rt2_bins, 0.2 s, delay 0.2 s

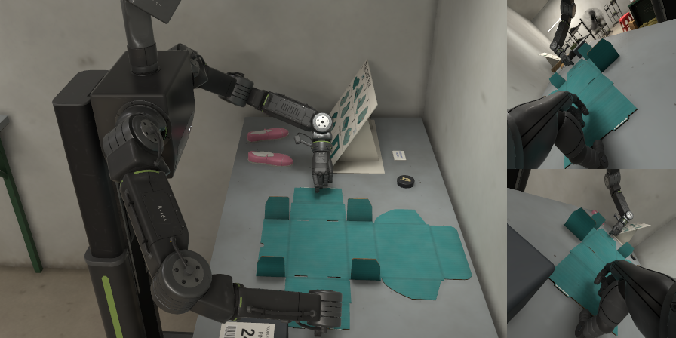R 451 -264 10, 0 13 -99, 0 99 13, 30, tips 13 10 91, 13 68 91, 5 37 62, -8 34 55, -18 33 50. L 452 272 10, 0 -12 -99, 0 99 -12, 29, tips 13 -10 91, 13 -68 91, 5 -37 62, -8 -34 55, -17 -33 50. Base. Camera 435 -1170 990, -10 84 -53, 99 10 -5

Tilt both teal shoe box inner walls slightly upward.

0 128 132 127 128 128 128 161 128 128 128 128 128 128 128 128 128 128 128 128 128 128 128 128 123 127 128 128 128 161 128 128 128 128 128 128 128 128 128 128 128 128 128 128 128 128 128 128
